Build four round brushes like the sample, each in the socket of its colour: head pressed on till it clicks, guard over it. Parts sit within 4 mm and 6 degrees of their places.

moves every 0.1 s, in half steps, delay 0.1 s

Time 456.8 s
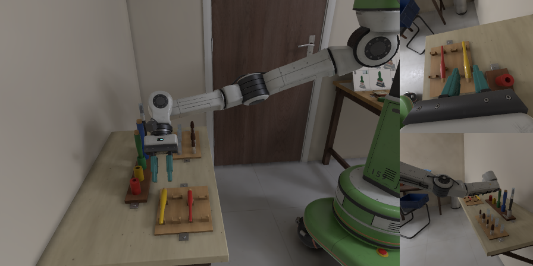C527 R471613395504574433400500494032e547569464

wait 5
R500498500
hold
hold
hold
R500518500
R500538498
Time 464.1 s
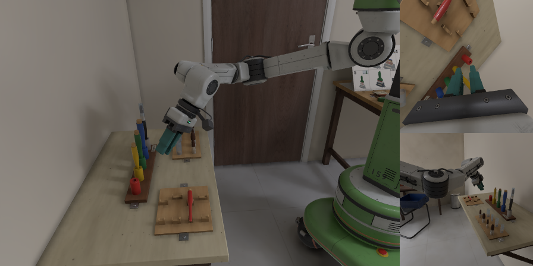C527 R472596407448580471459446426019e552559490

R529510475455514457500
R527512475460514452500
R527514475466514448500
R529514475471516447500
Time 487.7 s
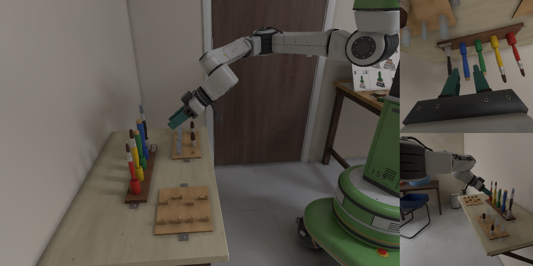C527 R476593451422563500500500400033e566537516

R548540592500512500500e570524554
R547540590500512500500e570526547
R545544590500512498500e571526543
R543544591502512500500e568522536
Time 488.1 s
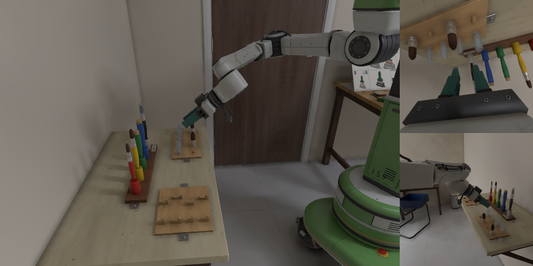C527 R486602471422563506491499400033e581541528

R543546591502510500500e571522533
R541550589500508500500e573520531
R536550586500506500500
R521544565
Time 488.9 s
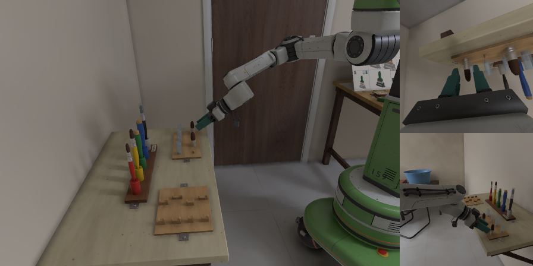C527 R496619498423563513484500401033e603549537

hold
hold
R478516503
R459530507500502500500
R461530507
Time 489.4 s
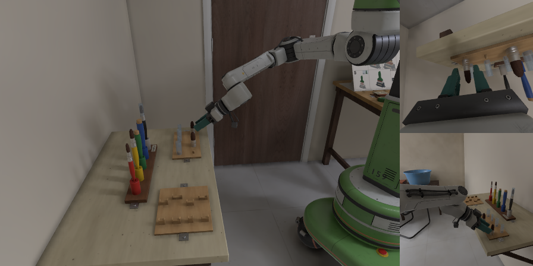C527 R493621499423563513484500401033e601549536

R472520504500500500467
R484512502
R494506501
hold
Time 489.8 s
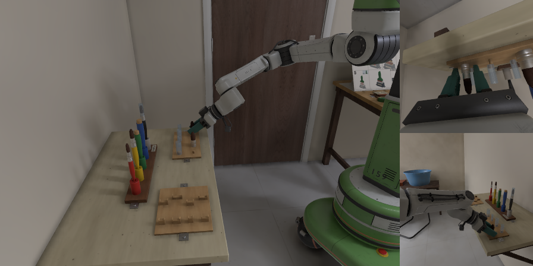C527 R488625500423563513483500401033e596552534

hold
hold
hold
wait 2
R499476496
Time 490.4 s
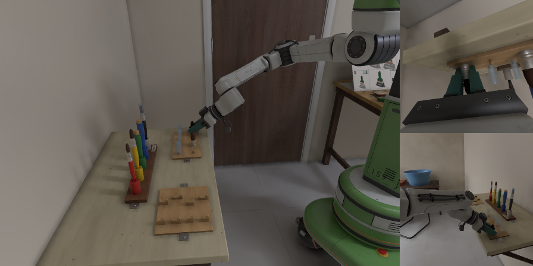C527 R488625500423563513483500401019e596552534

R494450491
R479436470
R462436443500498498500
R452440427500494498500
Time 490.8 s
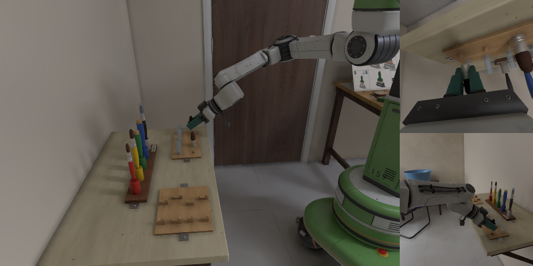C527 R486616497423563513483500401019e593546534

R449444421500492500500e437476467
R447448420500490502500
R446452418500488502500
R446454418498488500500
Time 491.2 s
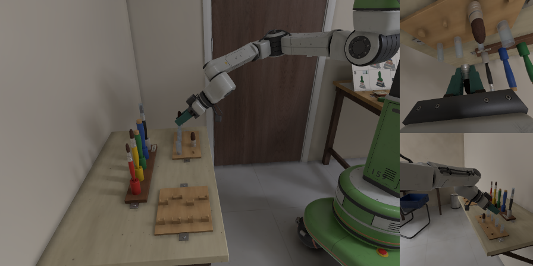C527 R475604480423563509489500401019e580540527

R446454418498488500500
R446456418500488500500
R446456416500488500500
R444456416500490500500
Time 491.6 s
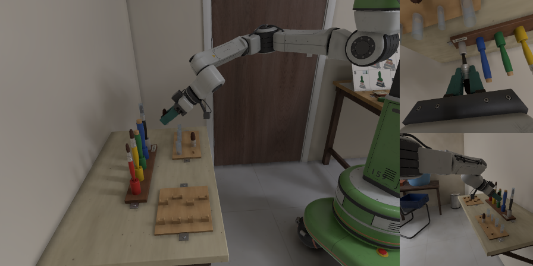C527 R463595463423563502498500400019e567534517

R444458418500490502500e447486438
R446460416500492502500e452490435
R449464419500494500500e454496433
R459478438e464498443
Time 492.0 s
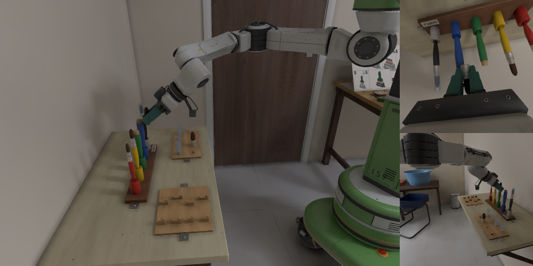C527 R451586445422563496505500400019e555530503

R473496461
R487504480
R496498493
hold
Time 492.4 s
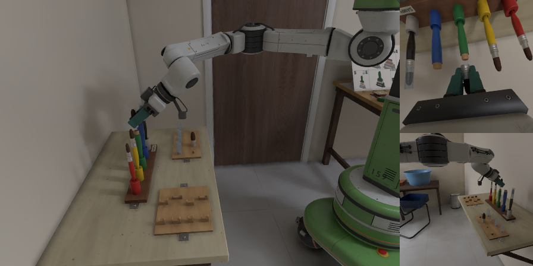C527 R445584435423563495506500400019e549531493

hold
hold
R502510500500498500500
R503518497
R502524498
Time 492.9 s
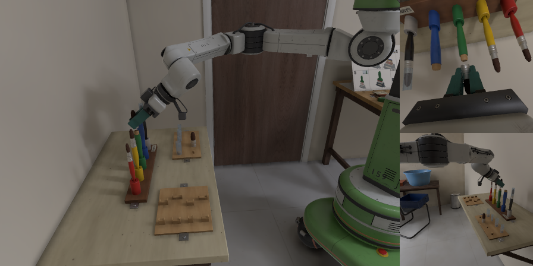C527 R445585434423563495507500400019e549531493

R500524500
R500522502500500502500
R502520500
R502520500
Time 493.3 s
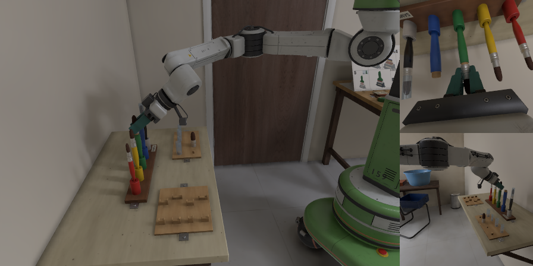C527 R445589434422562494507500400019e549533493

R500520500
hold
hold
R502508500
R502502502501500496513
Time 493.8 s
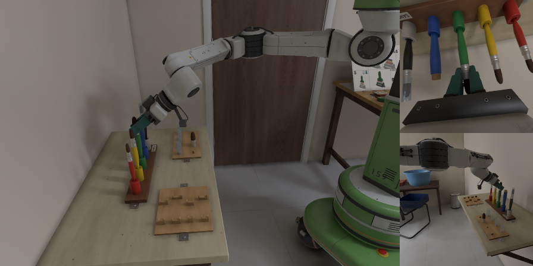C527 R445590434421562494507500400019e549534493

hold
hold
R500500500500500500500
hold
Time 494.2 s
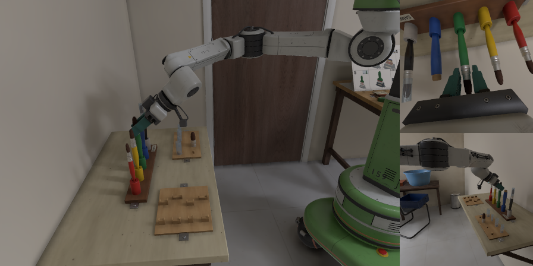C527 R445590434423563495507501400032e549534493

hold
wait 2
R519486502500500500504
R540474505
R566478520500502500500
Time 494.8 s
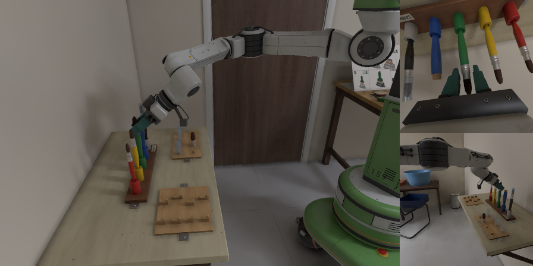C527 R446589434422563495507500400032e550533494

R582492537500504500500
R587512548500506500500e548498567
R584526553500506498500e547512563
R580538555500508498500
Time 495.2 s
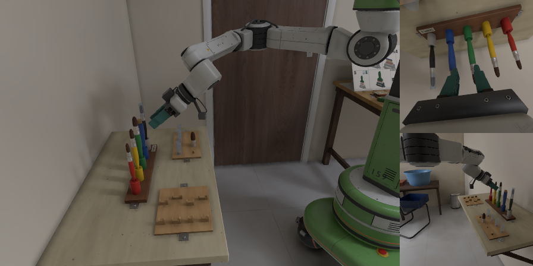C527 R462587441422562497505500400036e558530506

R577542558500508500500
R575554557500506500500
R571554558500506500500
R568556556500508498500
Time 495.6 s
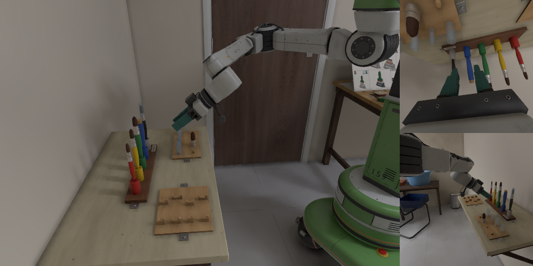C527 R479596453422563500500500400036e569534519

R564560555500508498500e558544540
R560564556500506500500
R553564553500504500500
R534554539
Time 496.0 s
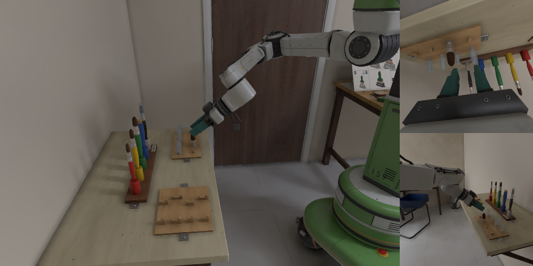C527 R493609466422563504494500400036e582543528

R514542526500502500500
R503522514
hold
hold
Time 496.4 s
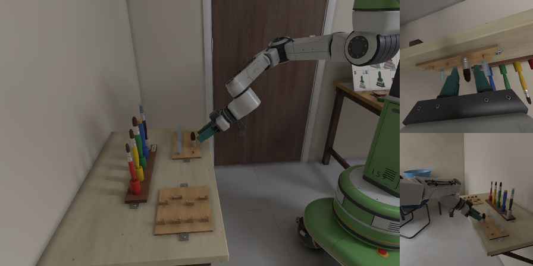C527 R498618472422563505493500400036e588548531

hold
hold
R478516501
R458532504500500498500
R460532503
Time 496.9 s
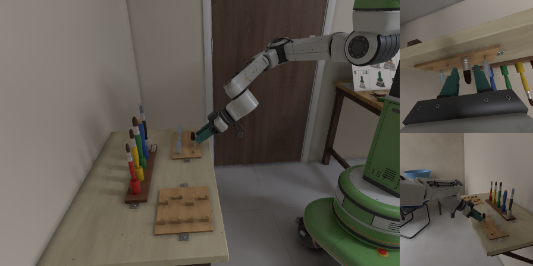C527 R494621472423563505493500400036e587549530

R472520502500500500464
R486512501
R494506501
hold
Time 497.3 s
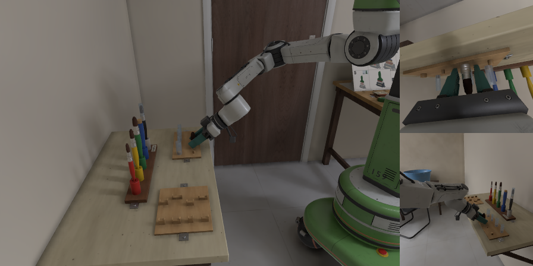C527 R489625473423563505493500400036e583551527

hold
hold
hold
hold
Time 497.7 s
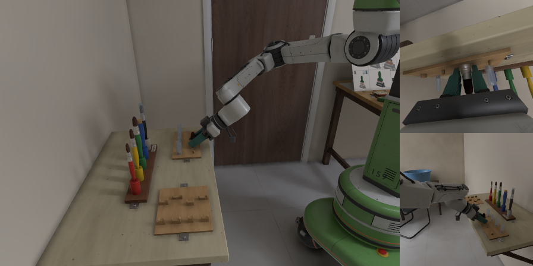C527 R489625473423563505493500400024e583551527

hold
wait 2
R498474498
R492446494
R472428484
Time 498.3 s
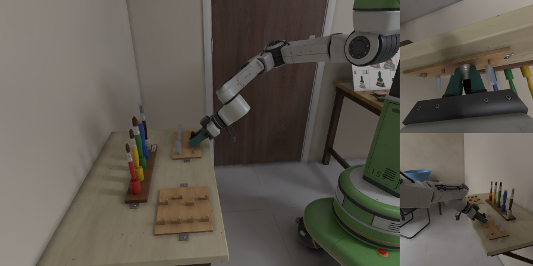C527 R489623473423563505493500400022e583550527

R449420473500498500500
R435418468500496500500
R430422465500494500500e452448468
R426428462500494500500e450456460
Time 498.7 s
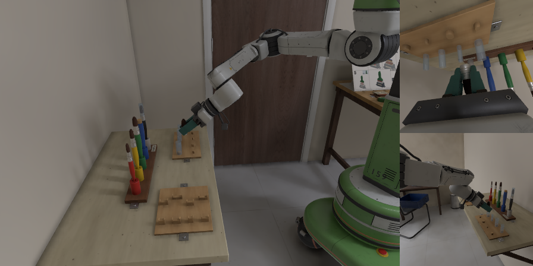C527 R481609469423563505494500400022e575538523

R424430462500494500500e451456456
R422430463500494500500e452458452
R422434463500494500500e453468449
R421436459e455474445
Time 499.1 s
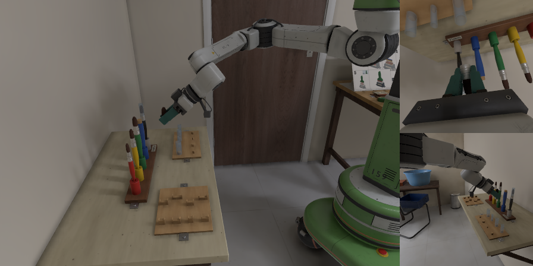C527 R463592460423564501499500400022e564528514

R422442463500496502500e456484444
R438472471
R457494481
R479502490
